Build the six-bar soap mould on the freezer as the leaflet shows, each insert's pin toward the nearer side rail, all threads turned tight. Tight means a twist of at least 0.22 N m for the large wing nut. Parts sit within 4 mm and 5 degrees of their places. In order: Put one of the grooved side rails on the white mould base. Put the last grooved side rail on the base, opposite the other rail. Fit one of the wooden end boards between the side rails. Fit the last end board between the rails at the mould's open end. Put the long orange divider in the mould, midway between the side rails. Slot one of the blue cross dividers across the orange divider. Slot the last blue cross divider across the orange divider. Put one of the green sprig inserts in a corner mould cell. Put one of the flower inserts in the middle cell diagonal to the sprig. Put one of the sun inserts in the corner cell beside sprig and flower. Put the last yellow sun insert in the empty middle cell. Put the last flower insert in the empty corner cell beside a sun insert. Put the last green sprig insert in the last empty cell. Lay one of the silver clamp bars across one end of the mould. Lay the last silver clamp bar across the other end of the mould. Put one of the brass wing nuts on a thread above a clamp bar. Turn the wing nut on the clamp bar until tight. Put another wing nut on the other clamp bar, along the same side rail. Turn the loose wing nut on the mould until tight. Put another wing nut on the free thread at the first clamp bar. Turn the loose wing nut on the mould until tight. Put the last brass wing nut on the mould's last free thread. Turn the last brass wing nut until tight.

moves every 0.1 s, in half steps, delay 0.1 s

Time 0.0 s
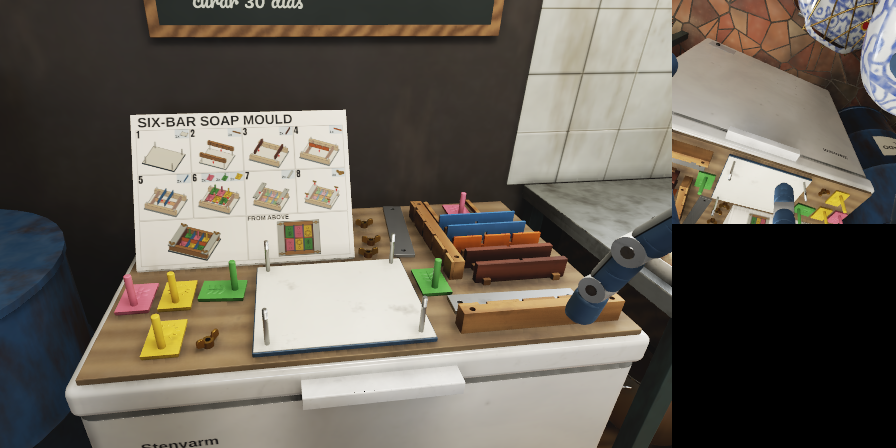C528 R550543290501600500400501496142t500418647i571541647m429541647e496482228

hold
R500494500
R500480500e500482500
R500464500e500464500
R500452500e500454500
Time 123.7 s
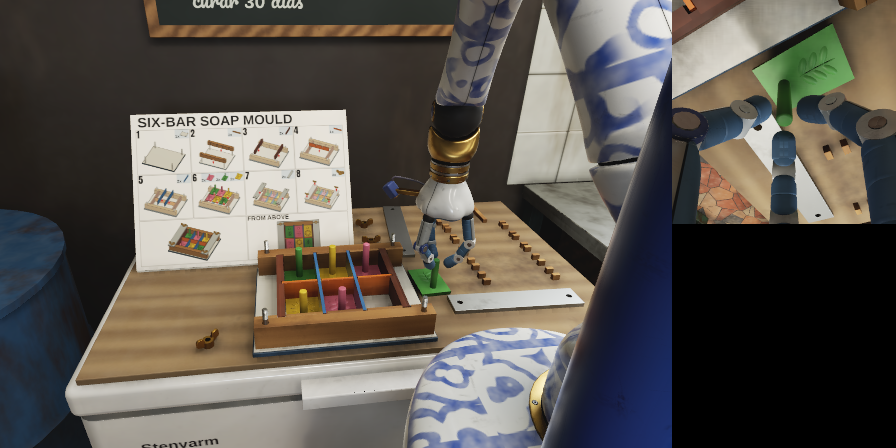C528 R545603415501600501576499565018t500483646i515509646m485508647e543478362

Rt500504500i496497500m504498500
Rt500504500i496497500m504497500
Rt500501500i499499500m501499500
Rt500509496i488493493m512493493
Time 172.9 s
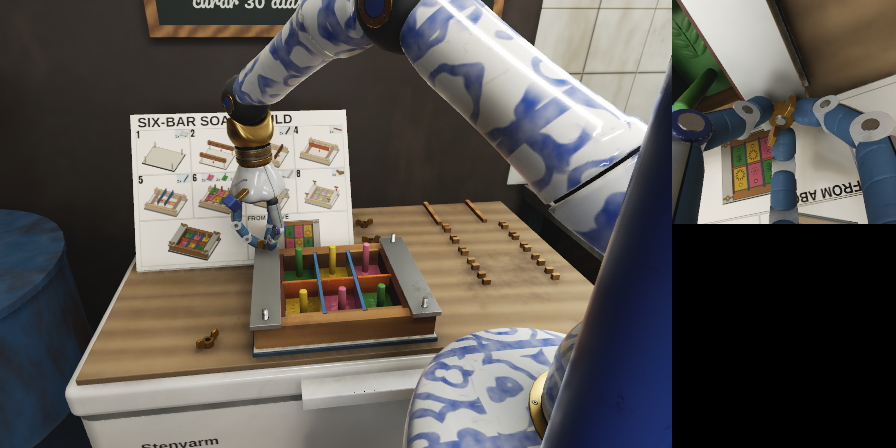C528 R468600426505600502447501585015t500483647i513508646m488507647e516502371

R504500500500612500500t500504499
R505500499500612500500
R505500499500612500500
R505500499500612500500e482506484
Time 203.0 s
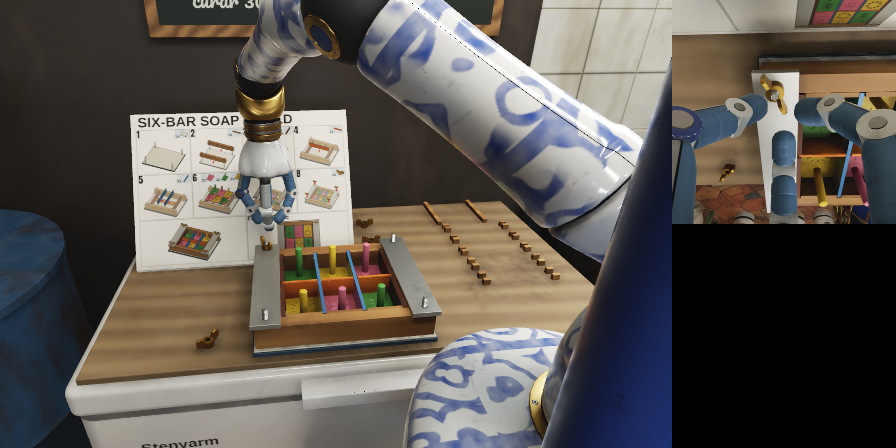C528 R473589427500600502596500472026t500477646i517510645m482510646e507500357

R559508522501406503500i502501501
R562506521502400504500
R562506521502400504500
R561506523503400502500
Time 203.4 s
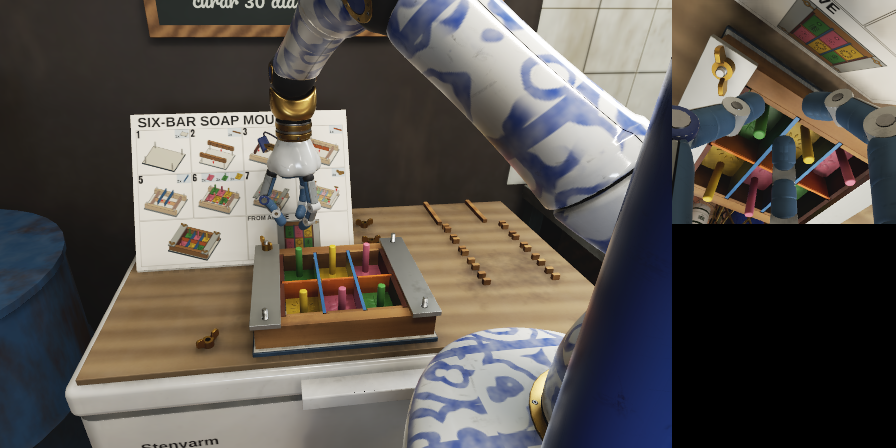C528 R485591432498600501592502539031t500476646i520511647m480512646e516494363

R561508523503398502500
R561508523503398502500
R561506523503400502500e543488526
R562508521503402502500
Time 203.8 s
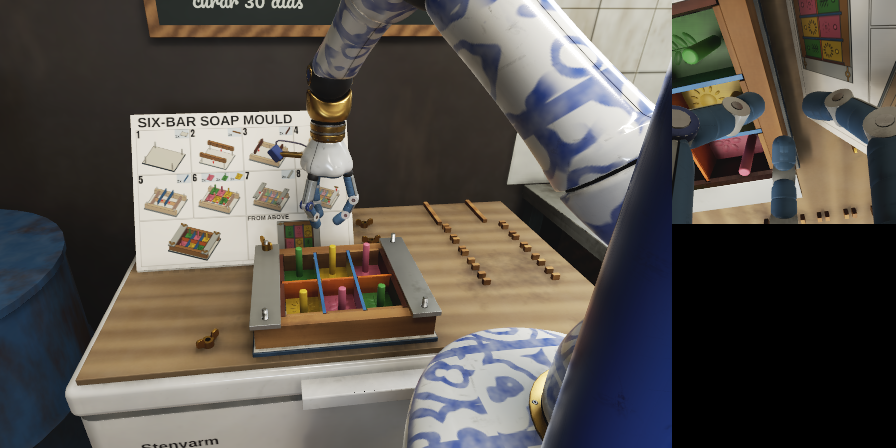C528 R498593436496600501541501591031t500476646i520511647m480512646e526491369

R558508523506400501500
R554506526506400501500
R549506527505398503500
R542508530505400503500
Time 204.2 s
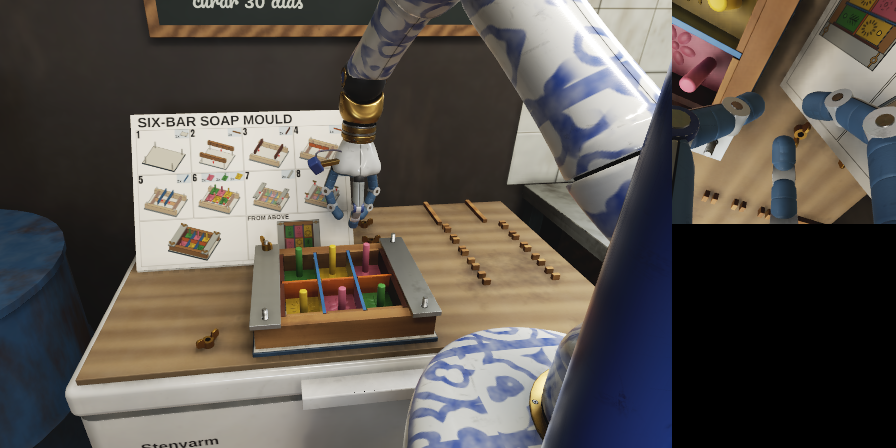C528 R510594441494600501469497595031t500476646i520511647m480512646e537490375

R537508536508400502500
R528506538508400502500
R523506540508400502500
R519508542510400503500
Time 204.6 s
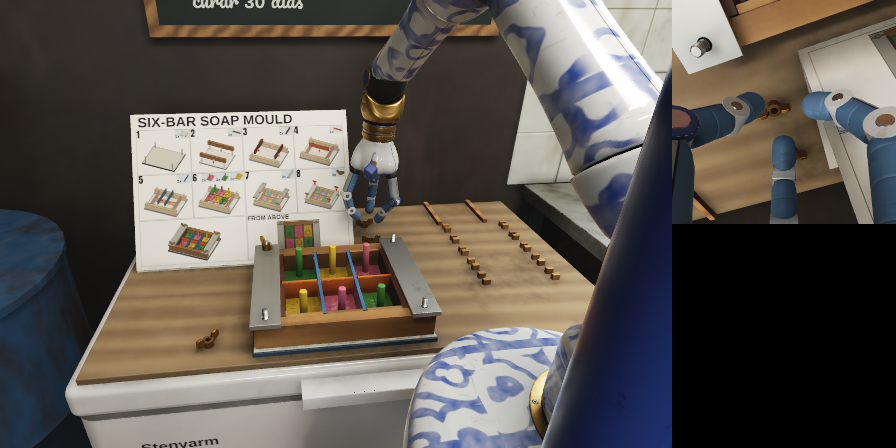C528 R517596449492600500413493549031t500476646i520511647m480512646e546493383

R515508544510400503500
R514508546510400503500
R514508546511400502500
R515508544512402503500
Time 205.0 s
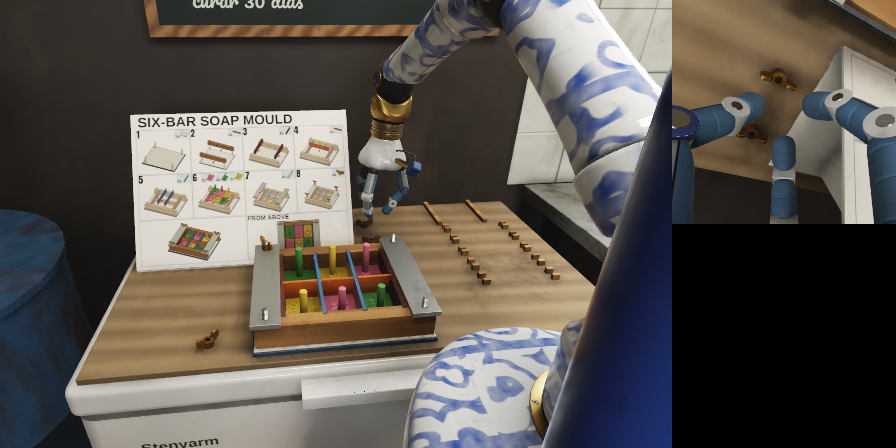C528 R521598458490599500403490477031t500476646i520511647m480512646e553501390

R514508543511400504500
R513508545512400503500
R513508545514400504500
R511508544514402504500
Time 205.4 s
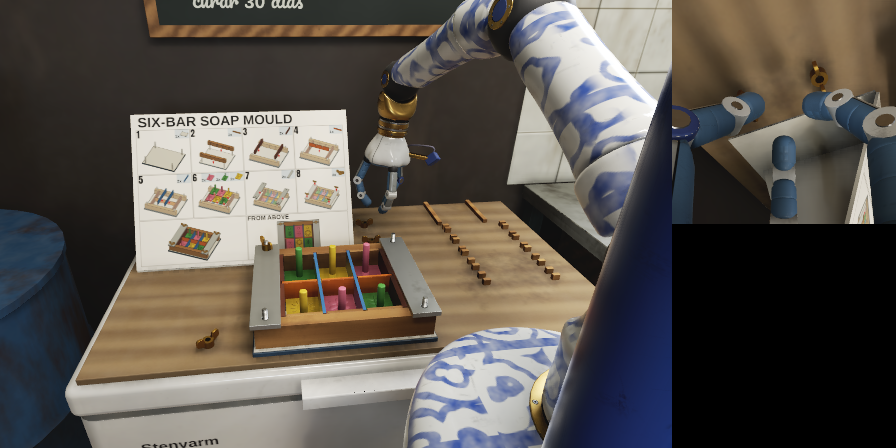C528 R523600468488599500444493417031t500476646i520511647m480512646e559510397

R506512541512406503500
R483520532511422502500
R464526520508444502500
R460524508506468501500
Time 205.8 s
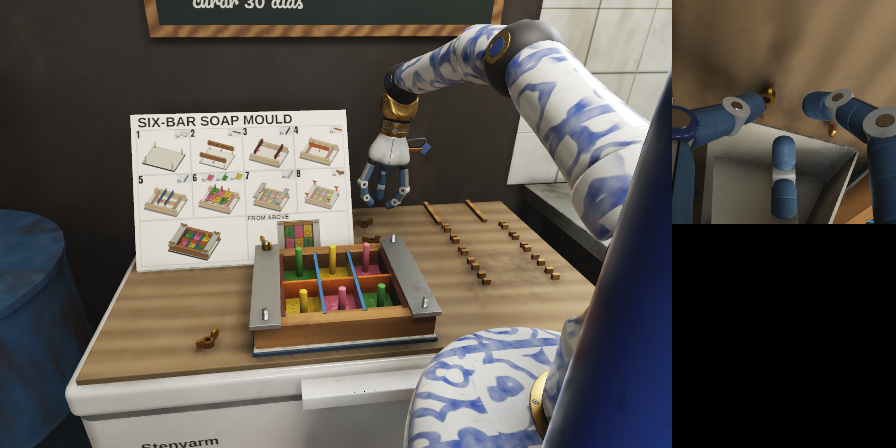C528 R522603476487599499504500400031t500476646i520511647m480512646e558523402

R467518501504486500500
R480508498
hold
R500500500
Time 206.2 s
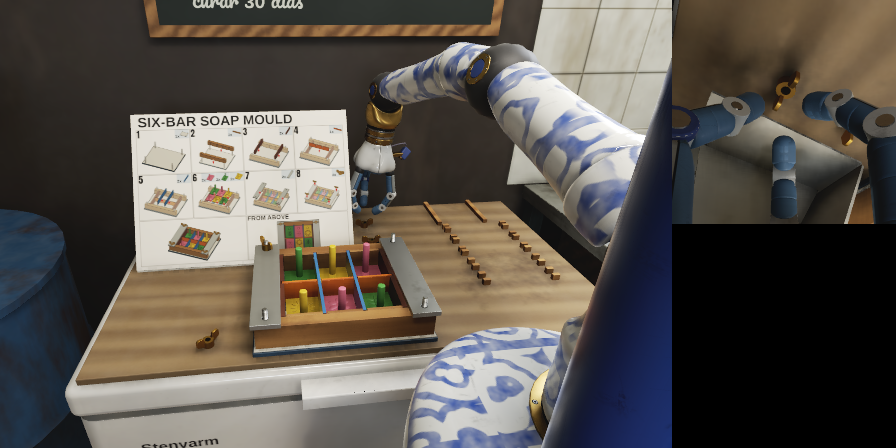C528 R516606476486599500514502401031t500476646i520511647m480512646e555525402

hold
R500502500
R500508500
R501516498
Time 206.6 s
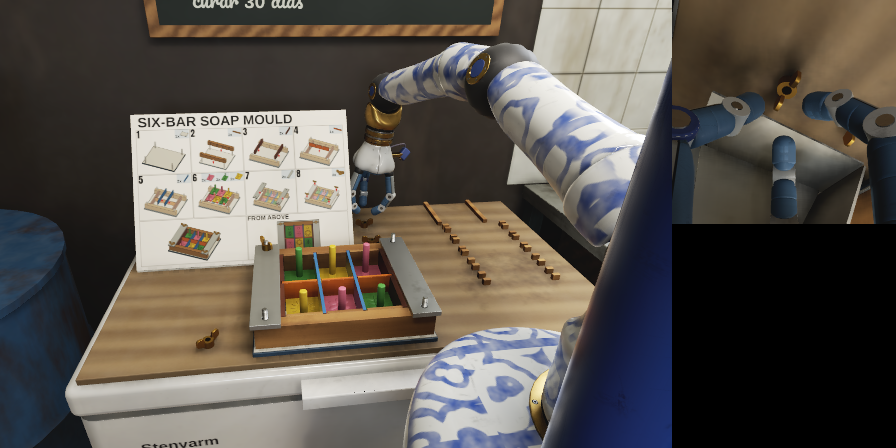C528 R516607476486599500514502401031t500476646i520511647m480512646e555526402

R501530498
R502538501
R499532502
R500524500
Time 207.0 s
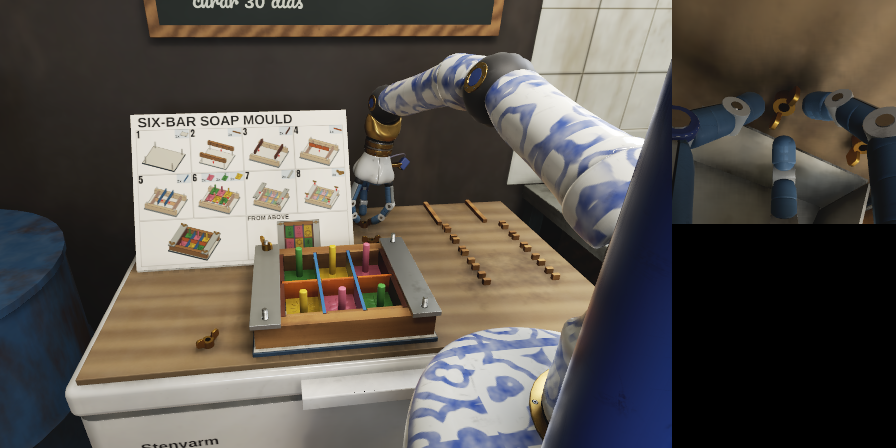C528 R516614476486599500514502401031t500476646i520511647m480512646e555529403

hold
R500504500
R500500500
Rt500504500i496498500m504498500
hold
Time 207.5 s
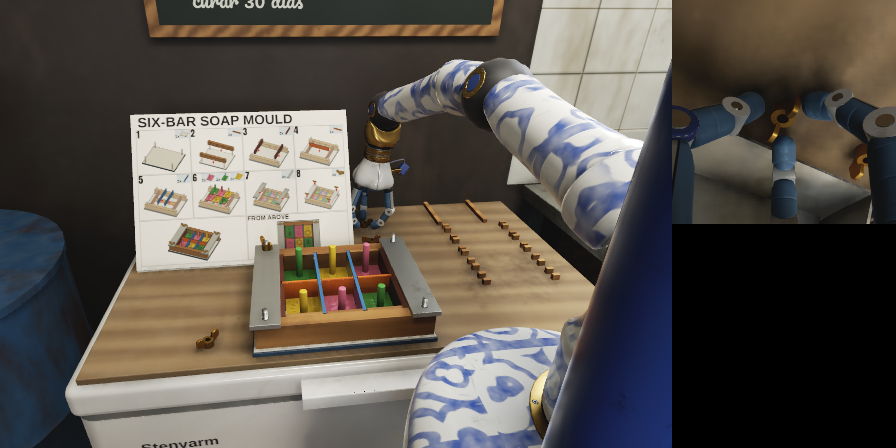C528 R516615476486599500514502401031t500476646i520511647m480512646e555530403

R500502500t500504500i495498500m504498500
Rt500504500i495497500m504498500
R500500500t500504500i496497500m504498500
Rt500504500i495497500m504497500
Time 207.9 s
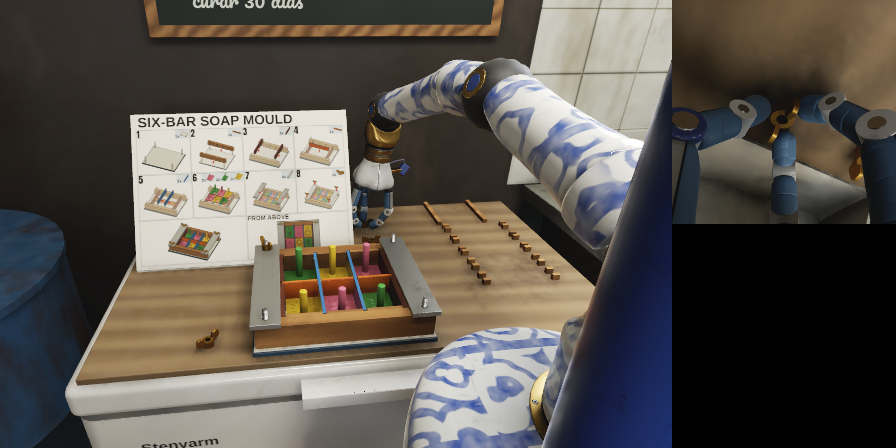C528 R516616476486599500514502401019t500482646i515509647m485509647e555530403

Rt500504500i495497500m504497500
Rt500499500i499500500m505497500
Ri500500499m505497499
Rt500504499i495497498m503498498
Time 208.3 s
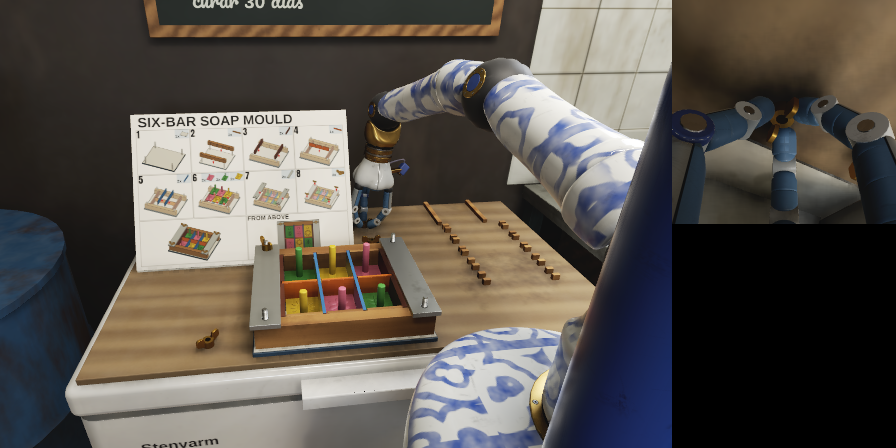C528 R516615476486599500514502401015t500483647i513508648m488507648e555530403

Rt500508497i491495496m505497497
Rt500507498i493495497m503498498
hold
R500502500m504498498
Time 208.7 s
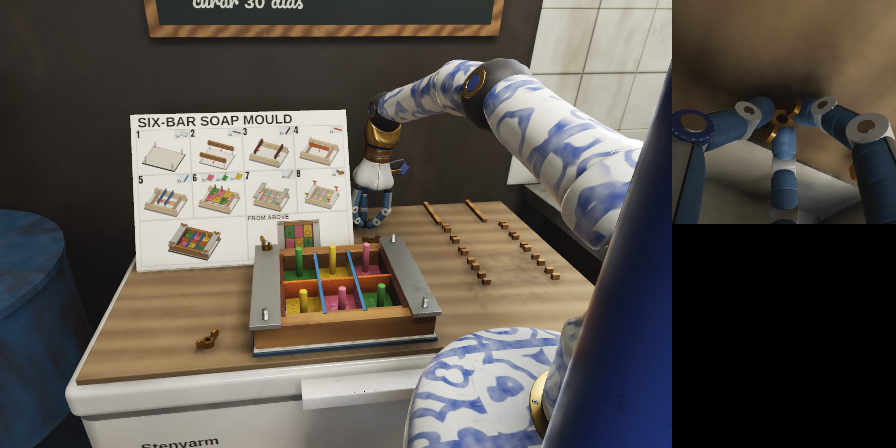C528 R516616476486599500514502401013t500484647i512508647m489507647e555530403

Ri494494497
Rm505497497
Rt500506497i493493496m506497497
Rt500507497
Rm506497497
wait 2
R500494500
R500488500
R500480500
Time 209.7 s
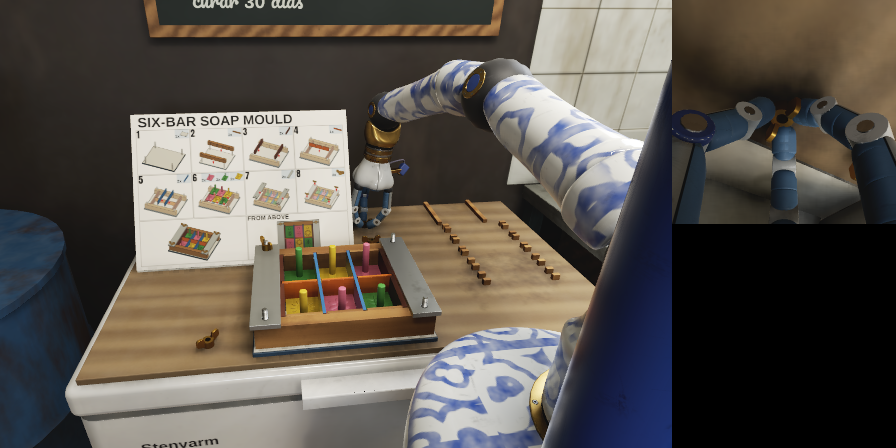C528 R516615476486599500514502401012t500484647i512507647m489507647e555530403

R503474499
R510472495
R520472486500496500500
R530462466500490500500i493492496
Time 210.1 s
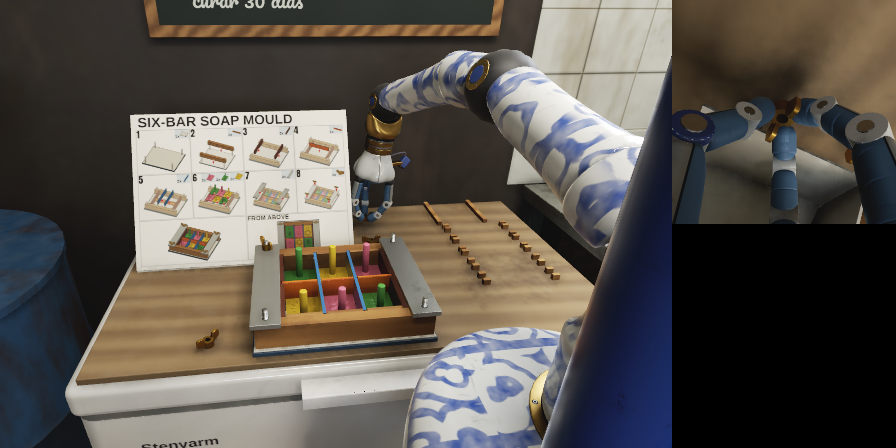C528 R517610475486599501514503401012t500484647i512507647m489507647e557524402

R537452443500484500500
R539448416500478500500e565398458
R536450398498474499500e583410452
R531450390497472501500e593428451
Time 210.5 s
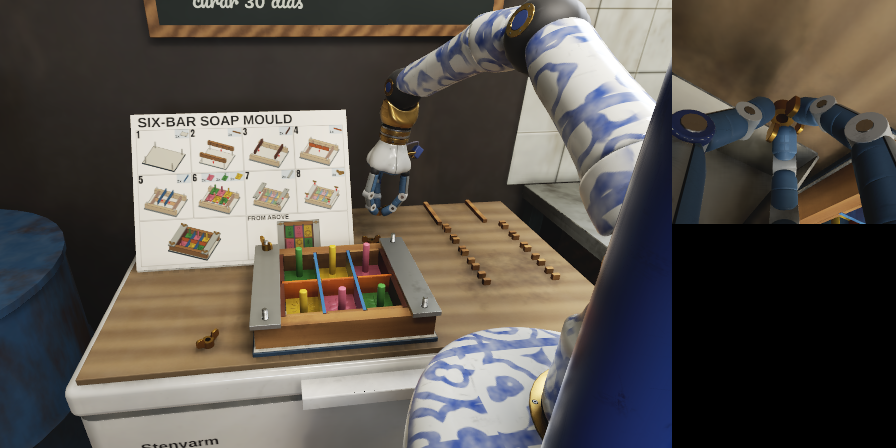C528 R525600461486599500526503404012t500484647i512507648m489507647e571504394

R528454391497472501500e593446451
R518464401498476499500e577464458
R507476418498480499500e558482470
R495492443496486500500e538498488
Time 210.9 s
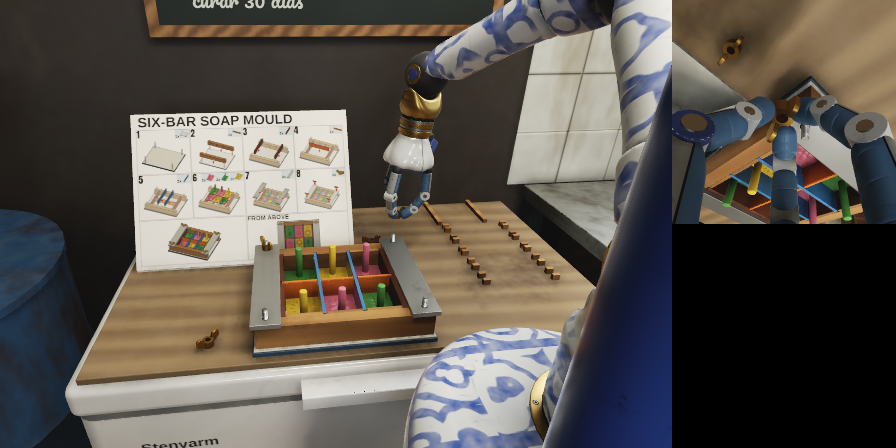C528 R529592439487599497544504410012t500484647i512507648m489507647e587494384

R488504465497490501500m504497498e516506500
R487510483
R491508492497498501500
R496508500
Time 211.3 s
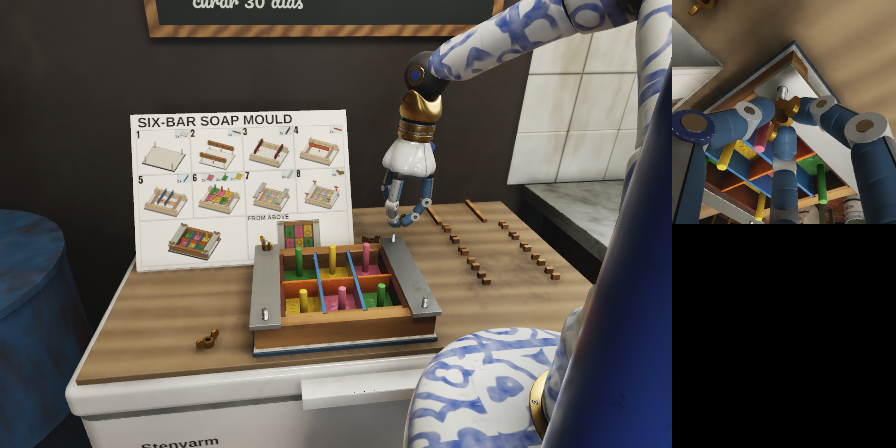C528 R527592432487599496549503413012t500484647i512507647m489507647e589495384

R499510502
R500506500
hold
hold
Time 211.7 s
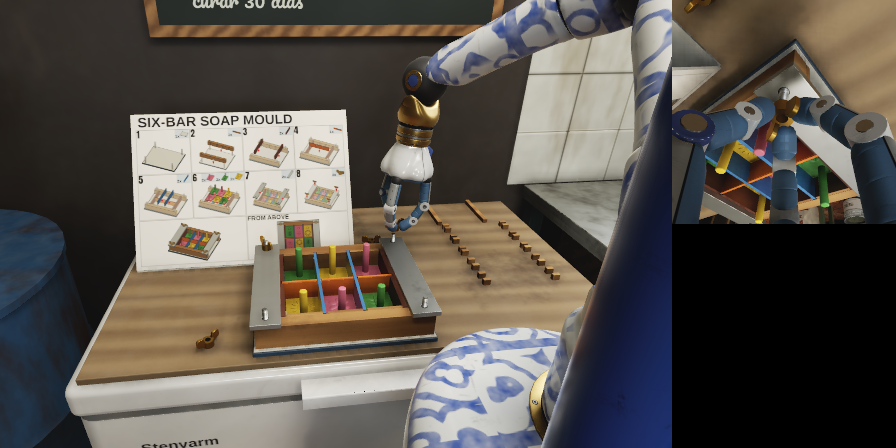C528 R527594432487599495549502413012t500484647i512507647m489507647e588496385

hold
R498504499501500498500
R498510499500500496500
R497512501
R499512502
